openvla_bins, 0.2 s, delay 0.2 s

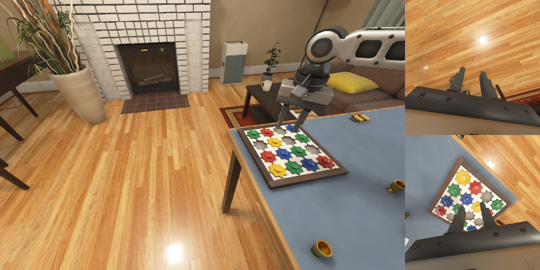R 254 -31 458, 0 74 67, -89 -31 34, 34. L -664 145 357, 0 74 67, 39 -62 68, 34. Base. Camera 448, 0 -74 -67

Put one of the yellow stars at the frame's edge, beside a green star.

128 128 128 128 128 128 79 129 128 129 128 128 128 79 126 128 117
